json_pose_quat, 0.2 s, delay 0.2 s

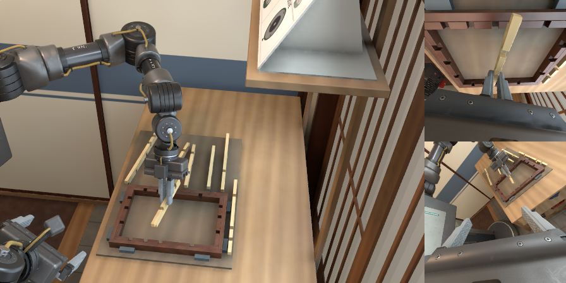R 481 -70 1113, -23 78 -59, 93 -1 -38, 110. L 506 312 873, 16 -36 -92, 99 10 13, 9. Base. Camera 953 -467 1804, -29 72 -63, 92 40 3
{"right": {"position": [0.481, -0.070, 1.113], "rotation": [0.418, -0.690, -0.564, -0.176], "gripper": 0.110}, "left": {"position": [0.506, 0.312, 0.873], "rotation": [0.182, 0.666, 0.719, -0.080], "gripper": 0.009}, "base": [0.000, 0.000, 0.000]}

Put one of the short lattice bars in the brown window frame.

{"right": {"position": [0.481, -0.071, 1.113], "rotation": [0.419, -0.690, -0.563, -0.176]}, "left": {"position": [0.515, 0.293, 0.852], "rotation": [0.195, 0.588, 0.783, -0.057], "gripper": 0.000}}
